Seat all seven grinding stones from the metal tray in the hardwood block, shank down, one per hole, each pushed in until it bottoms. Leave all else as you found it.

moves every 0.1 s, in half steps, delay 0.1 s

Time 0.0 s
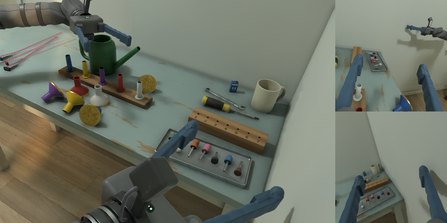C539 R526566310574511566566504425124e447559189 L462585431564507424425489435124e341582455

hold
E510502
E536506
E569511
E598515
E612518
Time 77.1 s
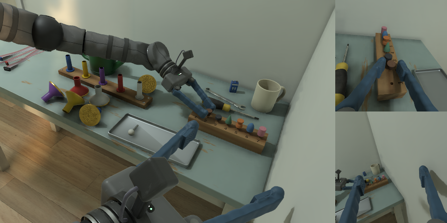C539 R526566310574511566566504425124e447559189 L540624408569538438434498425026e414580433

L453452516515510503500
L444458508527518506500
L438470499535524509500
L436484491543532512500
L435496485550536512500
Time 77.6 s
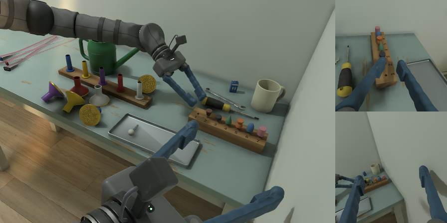C539 R526566310574511566566504425124e447559189 L529616410560552439426508434026e407571446

L433504481553538514500
L431510477556538514500
L427512475558538515500
L426514474558538515500
L426514474556538516500e516440506
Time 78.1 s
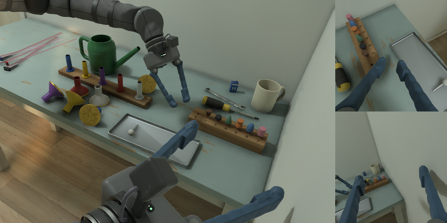C539 R526566310574511566566504425124e447559189 L516617406542576450412522459026e406560451

L425516471556538516500
L425518471556538516500
L428518471556540516500
L430518472556540516500
L431516473556538514500
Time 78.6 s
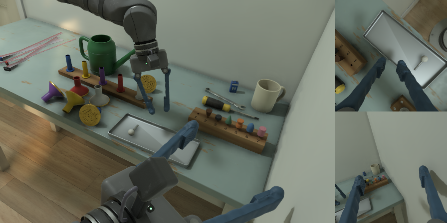C539 R526566310574511566566504425124e447559189 L500621400523594476403522494026e410548451

L435518475556538514500
L438518477556538514500
L446520480553534514500
L450522481547530512500
L458528484538524511500
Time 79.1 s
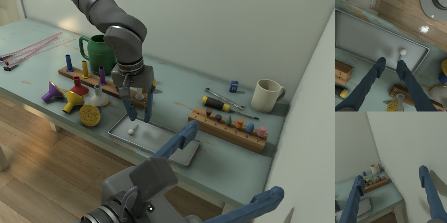C539 R526566310574511566566504425124e447559189 L486625395512598513404508528026e422535442

L464532485530520508500
L478526490
L489514495
hold
hold
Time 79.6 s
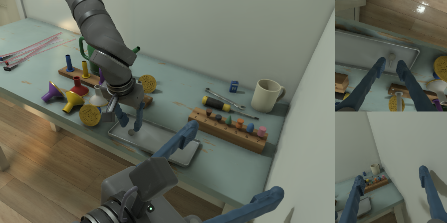C539 R526566310574511566566504425124e447559189 L482630393511596525407501537026e427534437

hold
L501512498502494501500
L501524498502490501500
L501534498
L498534499500494500500
L498530499
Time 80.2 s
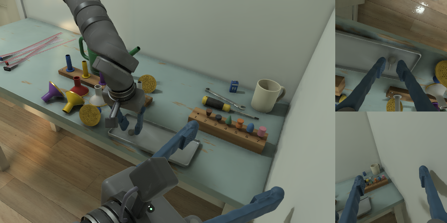C539 R526566310574511566566504425124e447559189 L482634393509596526406500533026e428537435

L500522500
L500514500
hold
hold
L500500500500500500474
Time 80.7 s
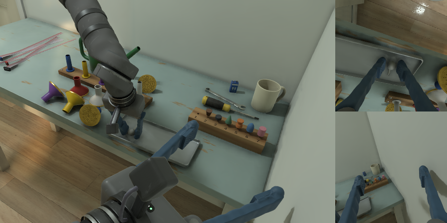C539 R526566310574511566566504425124e447559189 L482637393509596526405500532026e429539435

hold
hold
hold
hold
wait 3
L500486500
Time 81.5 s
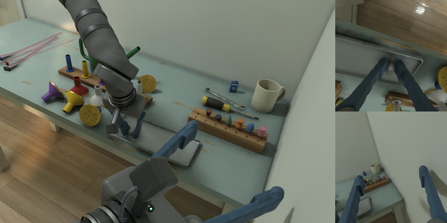C539 R526566310574511566566504425124e447559189 L482637393509596526405500532018e428539435

L502468501498500499500
L509450504493494496500
L518444505487486494500
L529446510479476488500
L537456513472470484500
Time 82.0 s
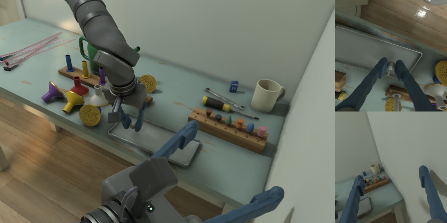C539 R526566310574511566566504425124e447559189 L483629393510597523404504528018e427536437

L542466516465462477500
L548474518460456473500
L553476519457452471500
L556480521455452470500
L559480523455452470500
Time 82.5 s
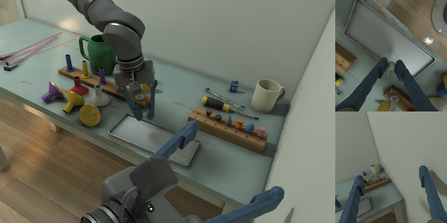C539 R526566310574511566566504425124e447559189 L494622397525597499403524492018e414542449

L563482525455452470500
L565484525455450470500
L567484526455450470500
L567484526455450470500
L568484529455450470500
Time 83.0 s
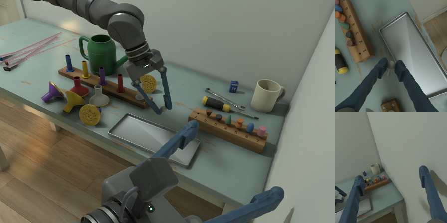C539 R526566310574511566566504425124e447559189 L506619401544588483418533454018e406551453

L566486528455450470500
L564486526455452467500
L564486524455452467500
L562486523456450468500
L559488520455450470500
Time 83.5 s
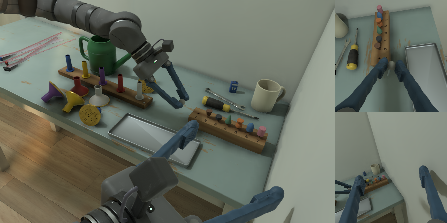C539 R526566310574511566566504425124e447559189 L521616407571567478450524417018e398567453

L555492518455450470500
L548496518459454472500
L545498516465458474500
L537502513471466478500
L531508511478474483500
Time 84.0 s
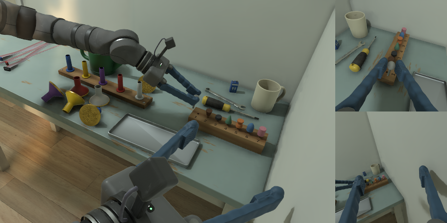C539 R526566310574511566566504425124e447559189 L530615411586549485480506402018e395580448

L520508506486482488500
hold
L504502501
hold
hold
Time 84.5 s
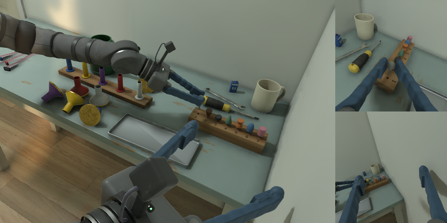C539 R526566310574511566566504425124e447559189 L534616412590542490490499401018e395589441

hold
L500502500
L499506502497500501500
L497510501
L496514502496500499500
L497514501496500499500
L499512502
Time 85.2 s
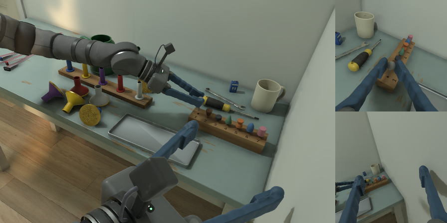C539 R526566310574511566566504425124e447559189 L533617412590542490490497401018e394590441

L501512498
L503510499
L504510498
L503508499
L501508498
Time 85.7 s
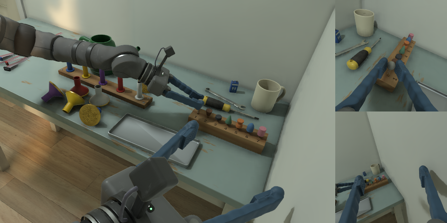C539 R526566310574511566566504425124e447559189 L534620412590542489490496401018e394591440

L500508500
L500510500
L500512500
L500512500
L500514500
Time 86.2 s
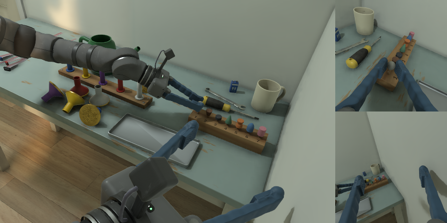C539 R526566310574511566566504425124e447559189 L534622412590542489490496401018e394592440

L500514500
L500514500
L500516500
L500516500
L500516500
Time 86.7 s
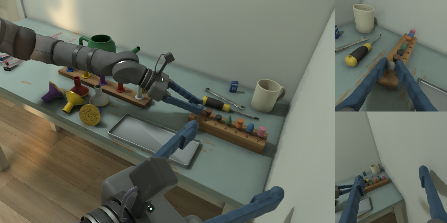C539 R526566310574511566566504425124e447559189 L534625412590542489490496401018e394593439

L500514500
hold
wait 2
L499504502
L499500502499500502510
L499500502499500502508
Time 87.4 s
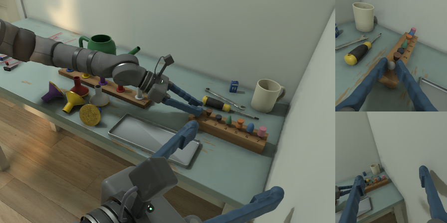C539 R526566310574511566566504425124e447559189 L534626412590542489490496401018e394594438

hold
L500500500
hold
hold
hold
hold
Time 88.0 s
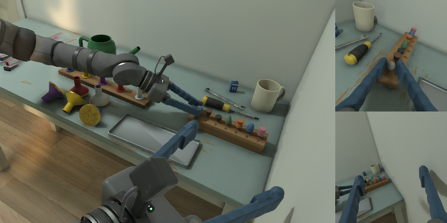C539 R526566310574511566566504425124e447559189 L534626412590542489490496401026e394593438

L497496501
L490482501
L477468499500502500500
L456458487501508503500
L438458470502516504500
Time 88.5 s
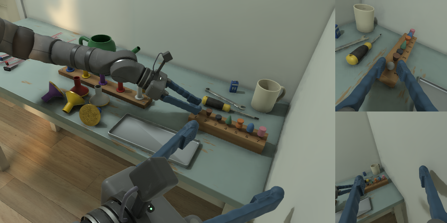C539 R526566310574511566566504425124e447559189 L532623412590542489489496401026e393593440

L425470450504528508500
L419488434505536513489e470438559
L418506421509544518500e484426556
L417520412512548522500
L417530408514548529500
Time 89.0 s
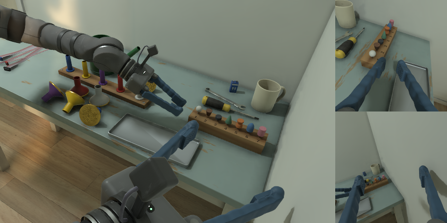C539 R526566310574511566566504425124e447559189 L514619399580551470466499406026e386581452

L418536406518544534500
L422538409520526538500
L428540413520508538500
L439536425515492532500
L454532443510484524500
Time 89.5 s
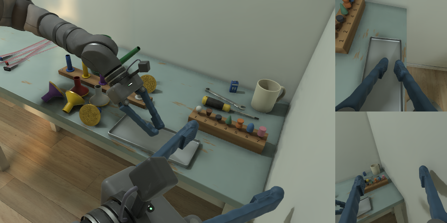C539 R526566310574511566566504425124e447559189 L500626382562571465451500413015e391575453

L471520464
hold
hold
L498500499502500501500
hold
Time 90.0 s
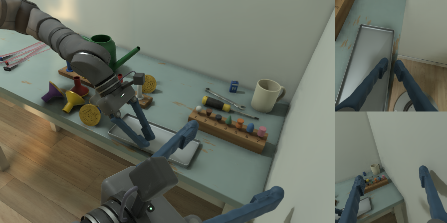C539 R526566310574511566566504425124e447559189 L495630376558576472457500410015e395576450

hold
hold
L500512500
L498522499
L498530499e498508496
L500528500
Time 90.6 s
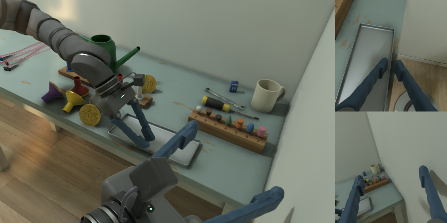C539 R526566310574511566566504425124e447559189 L495631376558577472456500410015e395577450

L500524500
L500518500
L501512498
hold
hold
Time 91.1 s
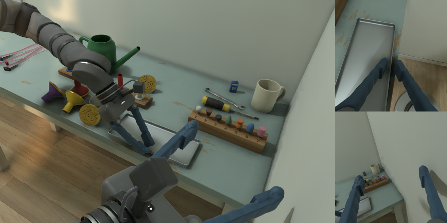C539 R526566310574511566566504425124e447559189 L495636376558577472456500410015e395578449

L500500500500498500485
hold
L500500500
hold
hold
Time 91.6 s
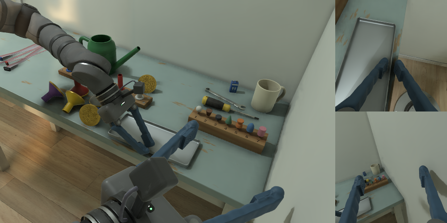C539 R526566310574511566566504425124e447559189 L495636376558577473457500410015e395579449

hold
hold
hold
hold
L507500497
L516500494
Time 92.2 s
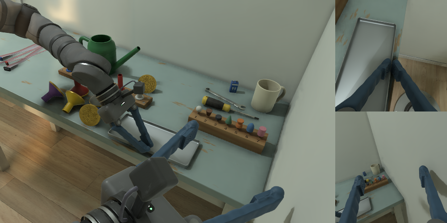C539 R526566310574511566566504425124e447559189 L495636376558577473457500410002e395579449

L533500486
L548500482
L566500474500498500500
L577500472
L584500468500496500500
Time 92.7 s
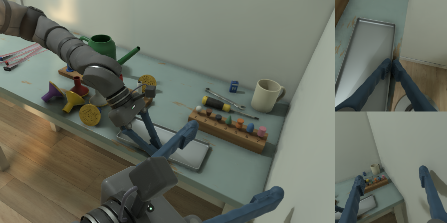C539 R526566310574511566566504425124e447559189 L506636372558577473458500409002e404579443

L588500466
L588500465
L586500466501496498500
L576500469
L567500473
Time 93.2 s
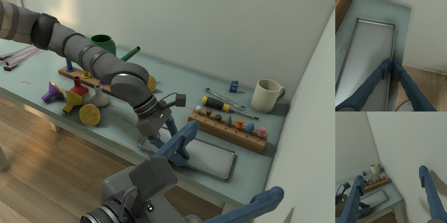C539 R526566310574511566566504425124e447559189 L522636365558577474459500409002e415579433

L552500480
L537500484498498499500
hold
L509500497
hold
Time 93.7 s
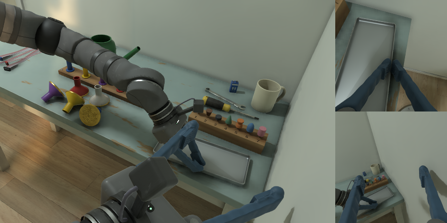C539 R526566310574511566566504425124e447559189 L531636362559577475461500408002e423579424

hold
L501500498500500500520
hold
hold
L500500500
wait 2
L500498500
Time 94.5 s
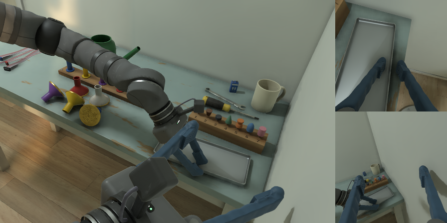C539 R526566310574511566566504425124e447559189 L531636361559577475461500408026e423579424

L500484500
L499466502501500498540
L494438506501492496540
L486414510500484493540
L477402513498472489540
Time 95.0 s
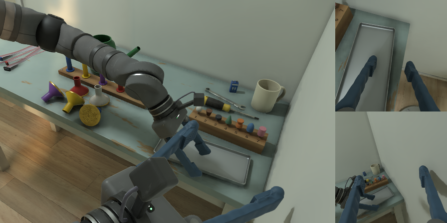C539 R526566310574511566566504425124e447559189 L530630362560576476463501407072e423577426

L471402514496464485540e490468537
L471414514497462483523e505424542
L472428510496464485500e528358541
L476440510497468486500e545296526
L474450514498470489500e549270499
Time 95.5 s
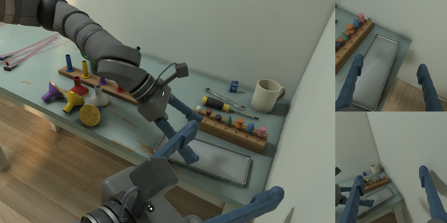C539 R526566310574511566566504425124e447559189 L524610364573567492488501401123e425556435

L477458520498474492500e541284475
L484472520498482496500e525350471
hold
hold
hold
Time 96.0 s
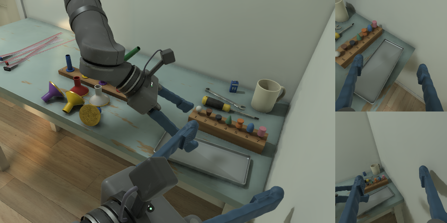C539 R526566310574511566566504425124e447559189 L521604367577564500499500400123e431529432

hold
L500500500
hold
hold
hold
